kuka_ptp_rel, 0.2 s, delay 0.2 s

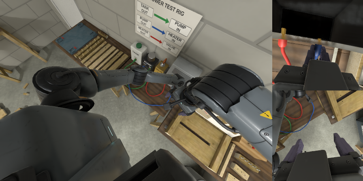R joints 118 9 -103 108 -74 24 -171, 391 11 421, 0 0 -100, 0 -100 0, 94. L joints 54 5 -68 41 -46 -48 115, 639 89 66, 35 12 -93, 32 -95 0, 19. Torso joints 726. Base. Camera 187 44 870, 16 27 -95, 85 -52 0

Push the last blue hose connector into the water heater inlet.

R: PTP_REL {A1 0.07, A2 -0.05, A3 -0.03, A4 -0.22, A5 -0.02, A6 0.04, A7 -0.17}
L: PTP_REL {A1 1.12, A2 -1.67, A3 0.40, A4 -4.54, A5 1.38, A6 1.74, A7 -2.71}
L: GRIP(0.4)
SET_base({forward -0.4, left 0.0, turn_left 0.00})
